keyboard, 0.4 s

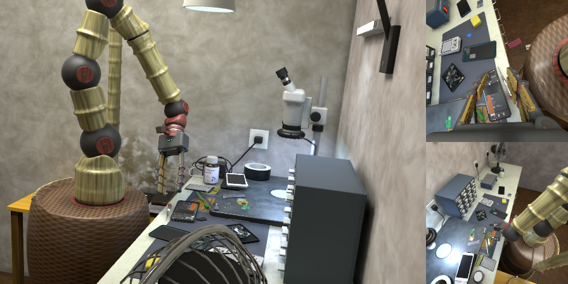R -102 431 1246, 3 79 -61, -89 30 35, 50. Camera 519, 2 22 98, 100 -8 0

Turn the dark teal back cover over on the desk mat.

> d12 s39 i15 e28 l19 z45
